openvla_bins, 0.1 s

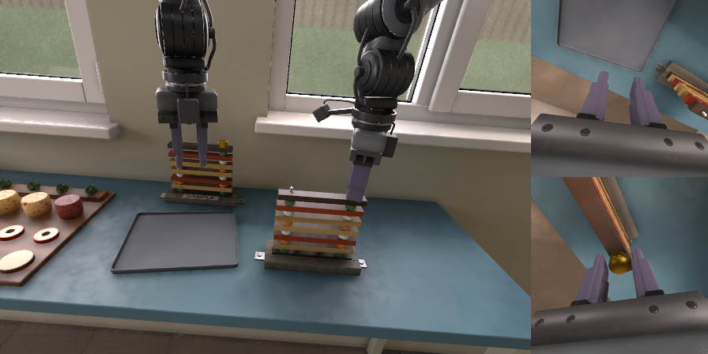R 171 23 524, -6 89 45, 31 -41 86, 33. L -137 -34 508, -6 89 44, 96 -7 28, 30. Base. Camera 429, 6 -89 -45

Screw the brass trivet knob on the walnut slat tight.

128 128 128 131 91 109 89 128 128 128 128 128 128 83 128 128 128
